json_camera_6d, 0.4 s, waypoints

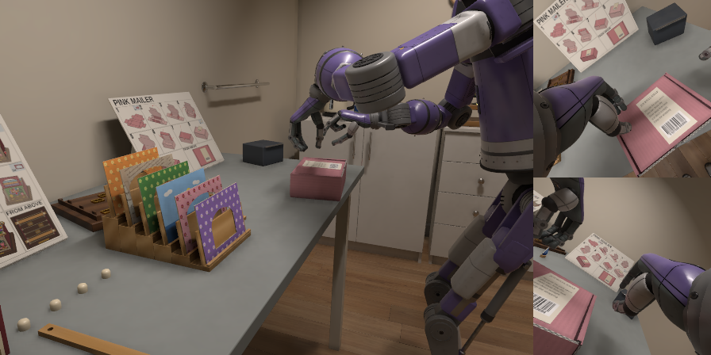R 208 -132 1259, -65 67 37, -72 -70 1, 17, tips 15 25 124, 15 70 127, 7 44 73, -10 40 66. L 126 -94 1096, 22 95 23, 88 -9 -46, 26, tips 15 -27 125, 21 -68 126, 4 -67 126, -13 -67 121. Base. Camera 1146, 0 -96 -27
{"right": {"position": [0.208, -0.132, 1.259], "rotation": [-0.262, 0.260, -0.930, -0.715, -0.699, 0.006], "gripper": 0.017, "thumb": [0.015, 0.025, 0.124], "index": [0.015, 0.070, 0.127], "middle": [0.007, 0.044, 0.073], "ring": [-0.010, 0.040, 0.066]}, "left": {"position": [0.126, -0.094, 1.096], "rotation": [0.414, -0.300, 0.859, 0.884, -0.092, -0.458], "gripper": 0.026, "thumb": [0.015, -0.027, 0.125], "index": [0.021, -0.068, 0.126], "middle": [0.004, -0.067, 0.126], "ring": [-0.013, -0.067, 0.121]}, "base": [0.000, 0.000, 0.000]}

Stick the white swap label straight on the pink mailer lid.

{"right": {"position": [0.236, -0.171, 1.307], "rotation": [-0.263, 0.260, -0.929, -0.715, -0.699, 0.007], "gripper": 0.032, "thumb": [0.015, 0.016, 0.124], "index": [0.015, 0.081, 0.127], "middle": [0.006, 0.044, 0.073], "ring": [-0.010, 0.040, 0.066]}, "left": {"position": [0.114, -0.092, 1.007], "rotation": [0.415, -0.300, 0.859, 0.883, -0.096, -0.460], "gripper": 0.038, "thumb": [0.015, -0.019, 0.125], "index": [0.021, -0.075, 0.125], "middle": [0.004, -0.076, 0.125], "ring": [-0.013, -0.076, 0.122]}, "base": [0.000, 0.000, 0.000]}
